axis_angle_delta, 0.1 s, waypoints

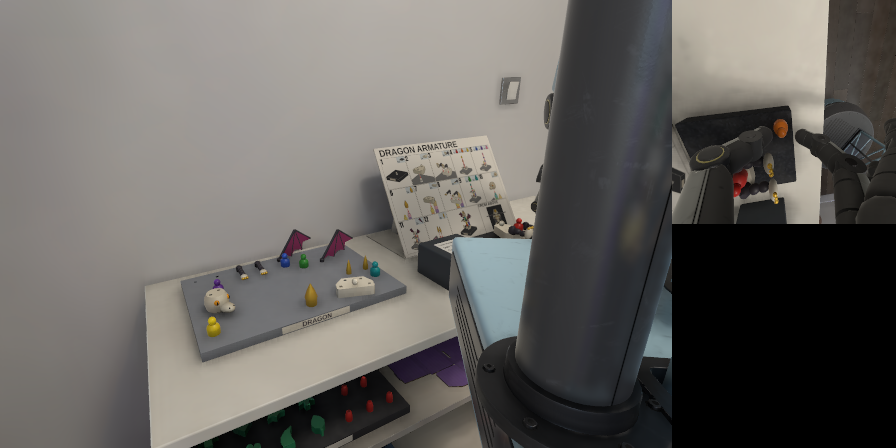R 679 -87 77, -10 -6 -99, -86 -49 11, 30, tips 0 -28 175, 30 124 157, 0 25 178, -30 125 157. Camera -233 291 409, 93 17 -34, 17 -98 -4

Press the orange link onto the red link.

position: 0.0 0.0 -0.8; rotation: 0.99 -0.06 -0.14 0.4; gripper: 2.5; thumb: 0.0 0.3 0.1; index: 0.0 -0.1 0.0; middle: 0.0 -0.3 0.0; ring: 0.0 0.0 0.1
